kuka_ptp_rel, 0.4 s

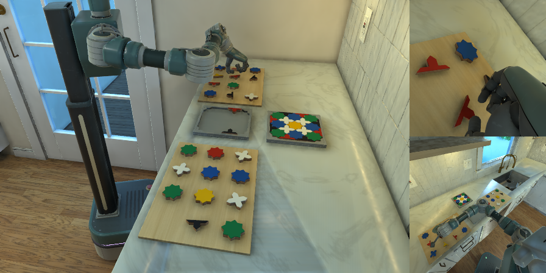R joints 83 23 -86 97 49 -79 72, 597 41 33, 0 0 -100, 100 7 0, 12, tips 18 28 106, 17 66 108, 7 44 74, -10 41 66, -21 39 60. Torso joints 669. Base. Camera 246 -1253 610, 12 81 -57, 99 -16 -1

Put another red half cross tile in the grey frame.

PTP_REL {A1 -0.68, A2 0.37, A3 -1.23, A4 0.20, A5 -0.67, A6 1.79, A7 -0.06}
